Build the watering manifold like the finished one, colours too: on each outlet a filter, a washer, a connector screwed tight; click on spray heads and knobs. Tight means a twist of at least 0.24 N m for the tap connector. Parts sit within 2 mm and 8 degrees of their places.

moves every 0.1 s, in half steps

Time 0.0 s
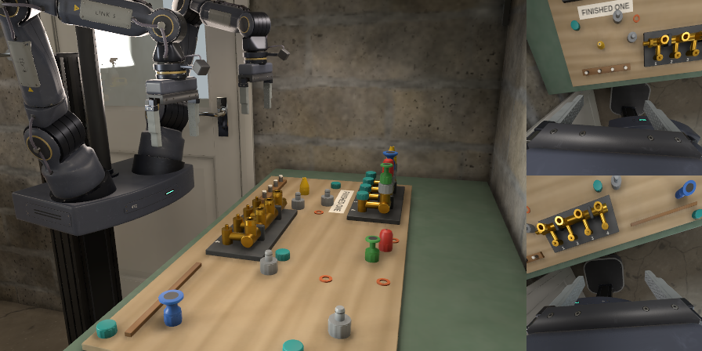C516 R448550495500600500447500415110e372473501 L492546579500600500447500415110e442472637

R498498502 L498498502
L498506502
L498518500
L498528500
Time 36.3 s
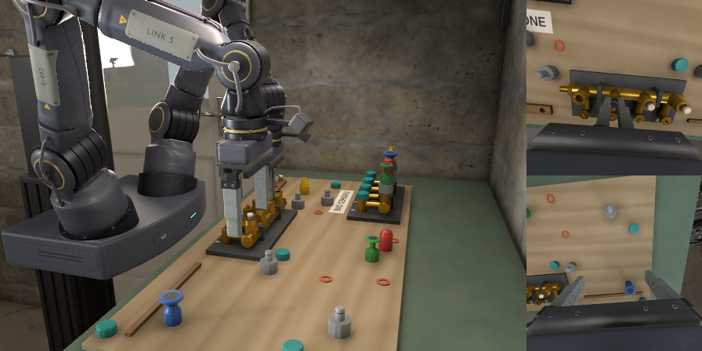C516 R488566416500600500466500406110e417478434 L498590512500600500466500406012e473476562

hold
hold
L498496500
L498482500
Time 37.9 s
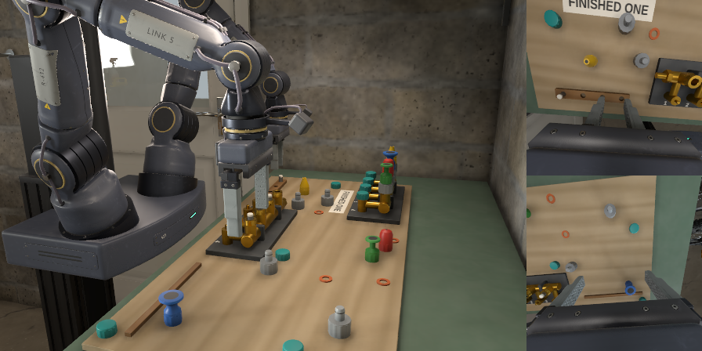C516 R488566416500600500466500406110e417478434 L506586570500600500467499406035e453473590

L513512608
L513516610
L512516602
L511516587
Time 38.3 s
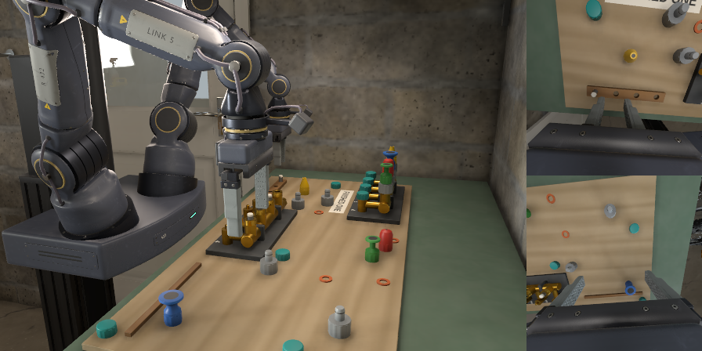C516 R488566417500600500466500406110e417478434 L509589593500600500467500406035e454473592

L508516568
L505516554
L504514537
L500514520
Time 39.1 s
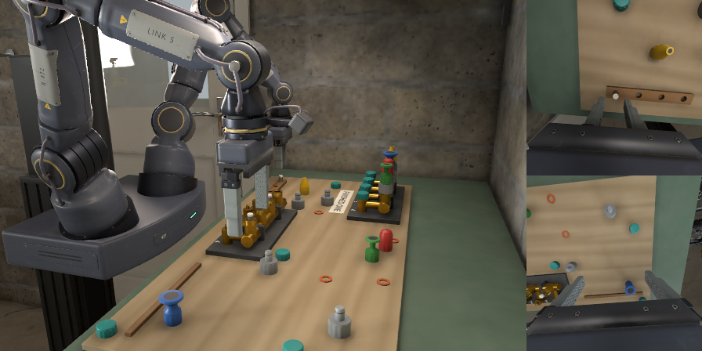C516 R488566417500600500466500406110e417478434 L510595604500600500466500406035e461476593

L498500500
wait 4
L498498500
hold
hold
L496510497
L495524495
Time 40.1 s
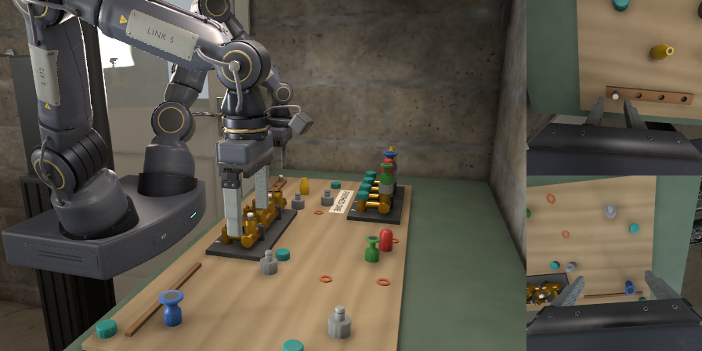C516 R488566417500600500466500406110e417478434 L510596604500600500466500406035e462476593

L497536495
L496538497
L496528499
L498514500
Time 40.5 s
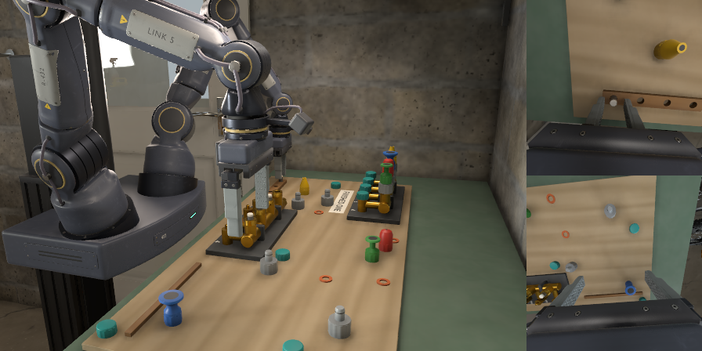C516 R488566417500600500466500406110e417478434 L510603603500600500466500406035e468479593

hold
L498500500
hold
hold
L498498500500500500474
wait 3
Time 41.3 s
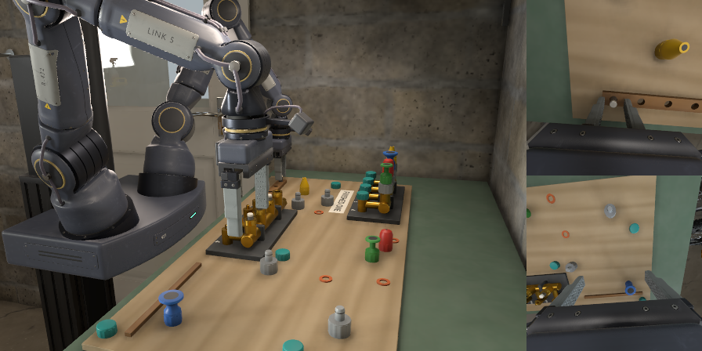C516 R488566417500600500466500406110e417478434 L510604603500600500466500406035e469479593

hold
hold
hold
hold
L498496500
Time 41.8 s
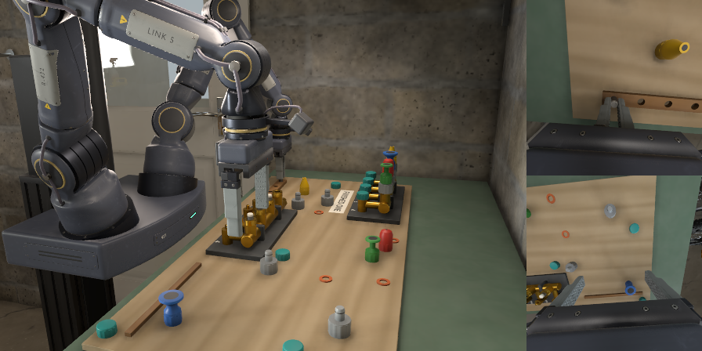C516 R488566417500600500466500406110e417478434 L510604603500600500466500406012e469479593

L498486500
L498472498
L497454481
L495442460
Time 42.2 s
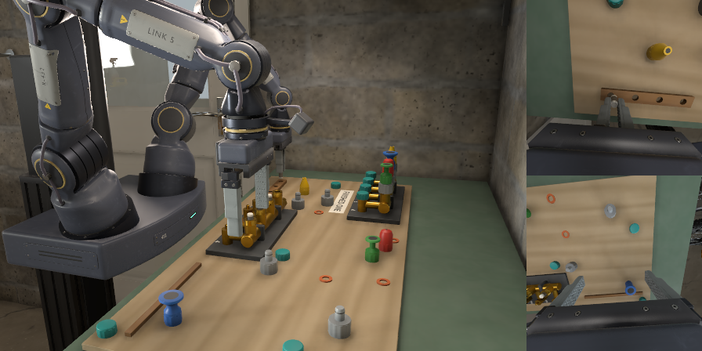C516 R488566417500600500466500406110e417478434 L510596600500600500467500406012e464476592

L492446433
L491458413
L491468405
L490472399
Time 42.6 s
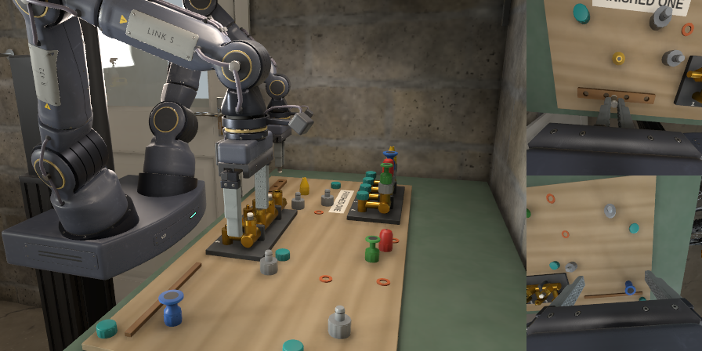C516 R488566416500600500466500406110e417478434 L508588581500600501466501406012e455473591

L489474401
L489476401
L492476399
L491480401
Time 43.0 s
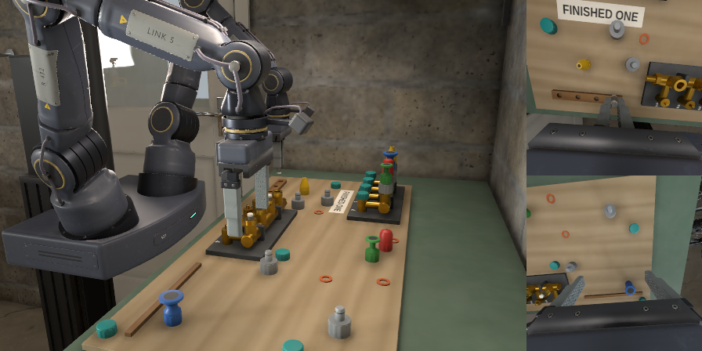C516 R488566416500600500466500406110e417478434 L506583559500600501466501406012e454472589

L491482401
L489482401
L490486411
L492490419
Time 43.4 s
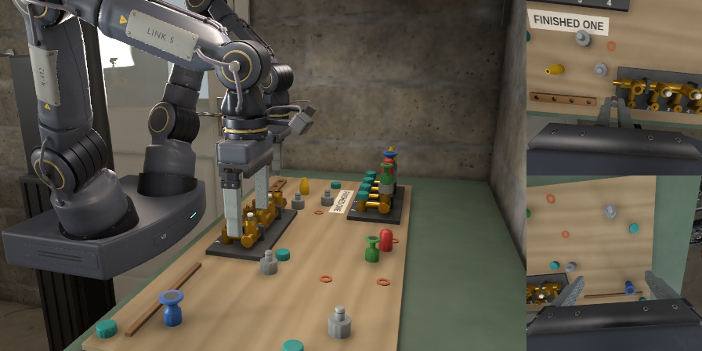C516 R488566416500600500466500406110e417478434 L504579539500600501467501406012e460472583

L494496434
L495500448
L495506462
L496510477
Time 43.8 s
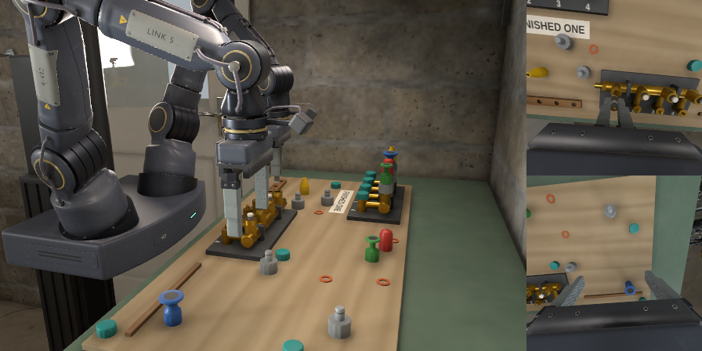C516 R488566416500600500466500406110e417478434 L504580528500600500466500406012e464473576

L497512491
L500510500
L500506502
L500504502
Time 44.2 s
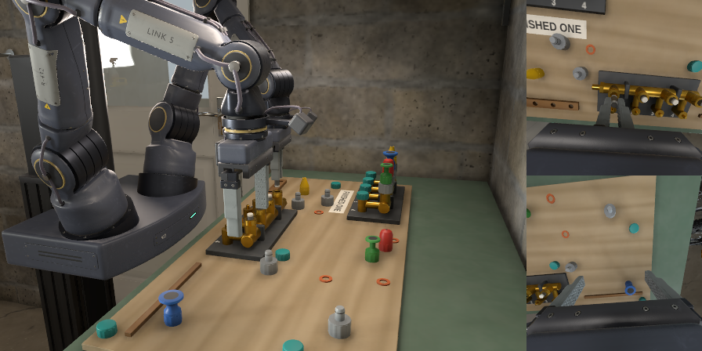C516 R488566416500600500466500406110e417478434 L504582527500600500466500406012e466473575

hold
L498500502
hold
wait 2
L500508502
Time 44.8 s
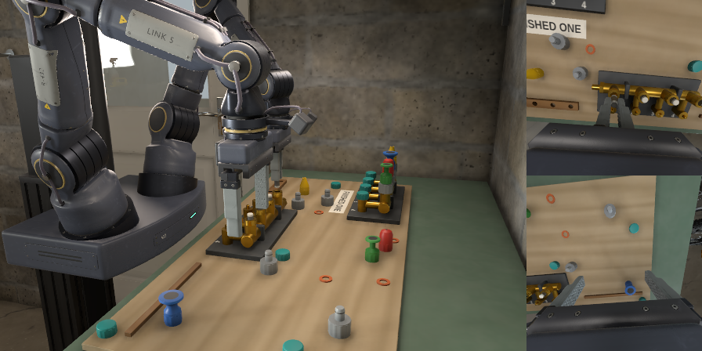C516 R488566416500600500466500406110e417478434 L504582527500600500466500406012e466474575

L500518502
L500518502
L498512502
L498506502
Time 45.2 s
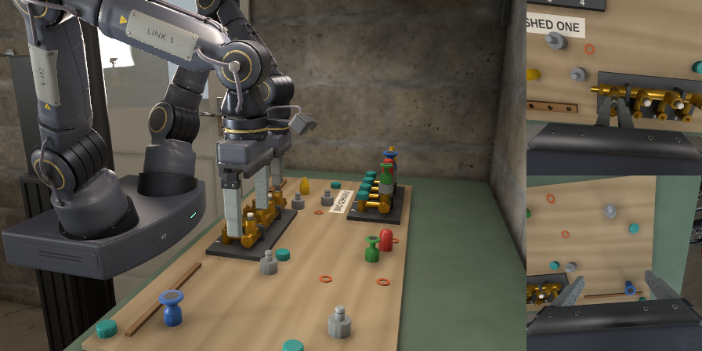C516 R488566416500600500466500406110e417478434 L504586527500600500467500406012e468474573

hold
hold
L498508500
L498516500
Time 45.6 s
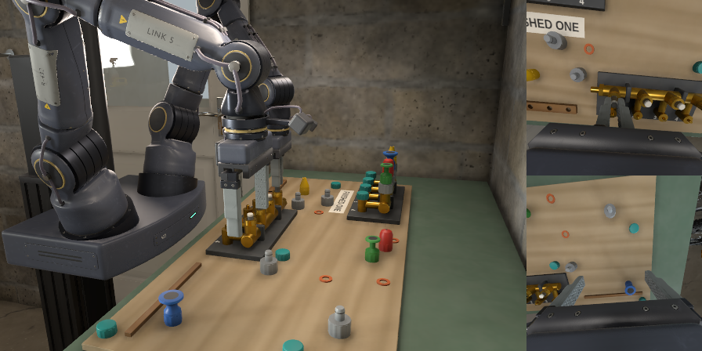C516 R488566416500600500466500406110e417478434 L504587527500600500466500406012e469474572

L498516502
L498510502
L498504502
hold
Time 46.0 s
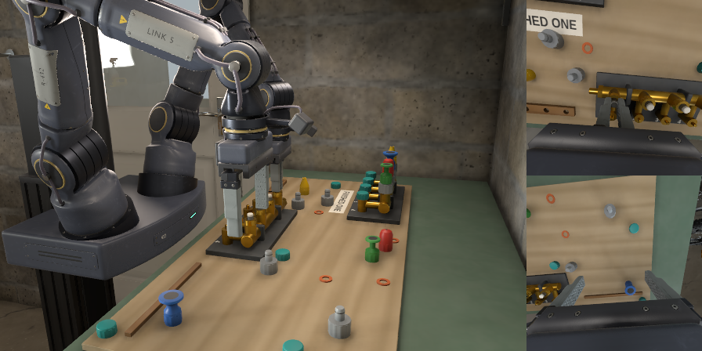C516 R488566416500600500466500406110e417478434 L504590527500600500466500406012e470475571

hold
L500500502500500500513
hold
hold
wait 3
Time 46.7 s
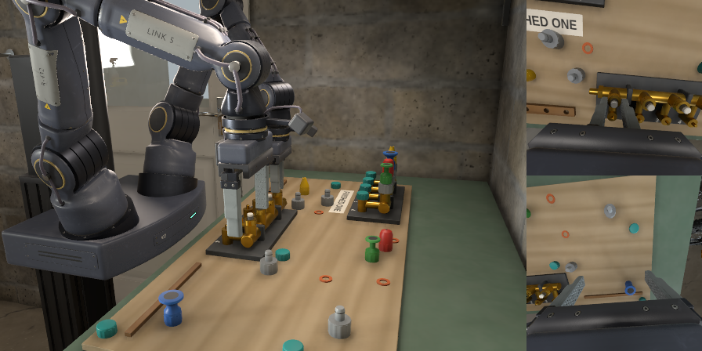C516 R488566416500600500466500406110e417478434 L504590527500600500467500406025e471475571

L498492500
L498480500
L511472506500502500517
L534472514
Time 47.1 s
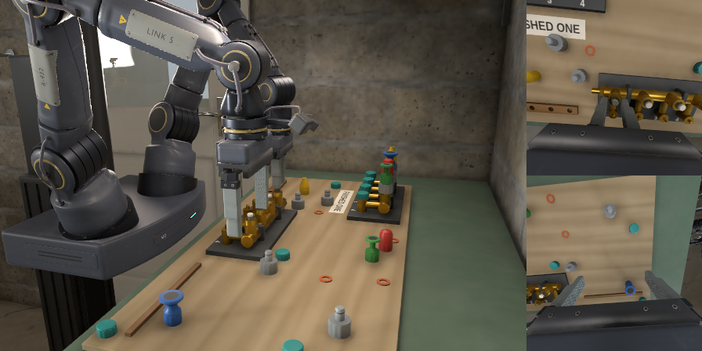C516 R488566416500600500466500406110e417478434 L506585528500600500466500406025e469474573

L559488521
L575516526
L578534528
L571538525
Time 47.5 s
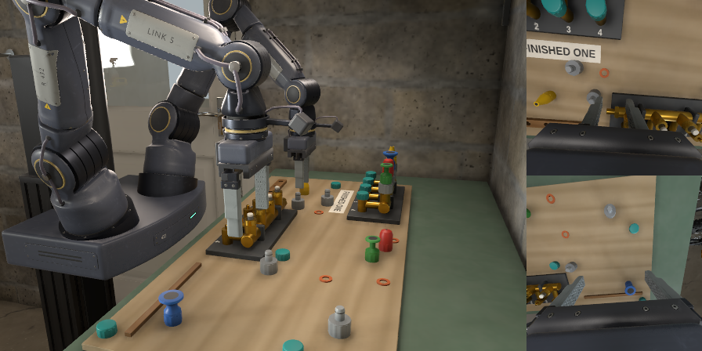C516 R488566416500600500466500406110e417478434 L522589533499600500466500406042e476478572

L555536520
L542534516
L530530512
L517524507
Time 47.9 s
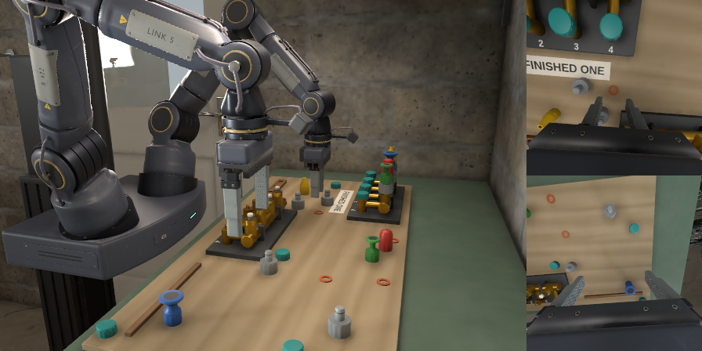C516 R488566416500600500466500406110e417478434 L531597536499600500466500406042e485483570

L508518503
L502514502
L500508502
L498504502
